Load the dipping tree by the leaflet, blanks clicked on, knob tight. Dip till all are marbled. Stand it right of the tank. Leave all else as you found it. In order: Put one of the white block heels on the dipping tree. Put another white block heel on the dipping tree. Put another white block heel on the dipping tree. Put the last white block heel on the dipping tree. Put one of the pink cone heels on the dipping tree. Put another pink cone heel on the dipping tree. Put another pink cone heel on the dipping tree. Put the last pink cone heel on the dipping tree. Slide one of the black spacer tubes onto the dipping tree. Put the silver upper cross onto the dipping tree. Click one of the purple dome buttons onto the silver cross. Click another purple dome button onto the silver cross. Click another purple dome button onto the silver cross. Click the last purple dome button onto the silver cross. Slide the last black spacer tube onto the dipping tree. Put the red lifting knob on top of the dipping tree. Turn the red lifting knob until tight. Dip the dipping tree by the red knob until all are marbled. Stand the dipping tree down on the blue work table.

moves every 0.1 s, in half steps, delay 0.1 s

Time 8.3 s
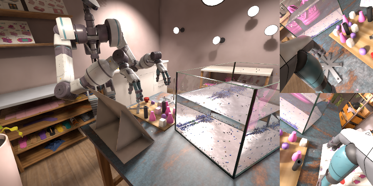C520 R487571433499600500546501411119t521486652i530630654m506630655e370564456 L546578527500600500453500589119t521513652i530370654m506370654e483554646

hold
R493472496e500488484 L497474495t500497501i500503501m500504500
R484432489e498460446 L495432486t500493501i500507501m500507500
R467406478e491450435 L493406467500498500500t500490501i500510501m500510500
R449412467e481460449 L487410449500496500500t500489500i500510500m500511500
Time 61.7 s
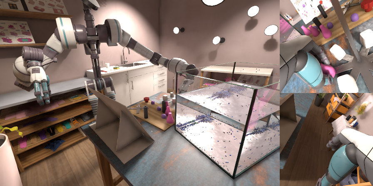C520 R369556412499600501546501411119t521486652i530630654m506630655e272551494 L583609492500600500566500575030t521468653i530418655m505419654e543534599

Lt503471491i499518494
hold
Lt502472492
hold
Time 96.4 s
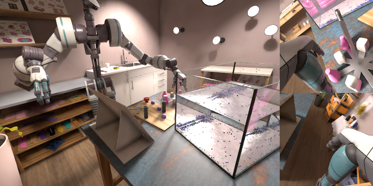C520 R368556412499600501546501411119t521486652i530630654m506630655e272551495 L587596526500600500437500577085t522514652i522371653m508445594e512537645

L505484466503510497500t500491501i500504501m500500499
L509468428507518491500t500489501i500507502
L509466399510524486500t500488501i500509502
L505476389511528484500i500510501
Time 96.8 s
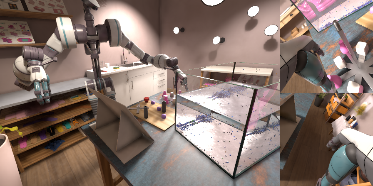C520 R368556413499600501546501411119t521486652i530630654m506630655e272550495 L588592516505600503444500583074t522505653i522376654m508446593e523533637

L500484388509530482500i500511500
L491486388507532481500i500510499
L478488392505532481500t499500498i499509500
L468488396505532481500t499496499i499509500
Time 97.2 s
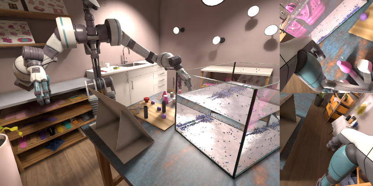C520 R368556412499600501546501411119t521486652i530630654m506630655e272550494 L588589493519598508463499593059t522498654i522390655m508446593e535532620

L454492404503532480500t500492499i500510500
L443494412501532480500t500490500i500511500
L427496424501532480500t500489500i501511500
L417494434501532480500t500489500i500505500
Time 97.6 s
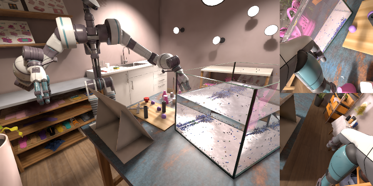C520 R368556412499600501546501411119t521486652i530630654m506630655e272550494 L579587473535594505486500599044t521489653i521402655m508446593e538537607

L407496446500532479500t500490500i500505500
L399498454497532481500t500496500i500501500
L392500464497530481500t500498500i501508499m500500499
L390500472497530481500t500501500i500501500m500500501
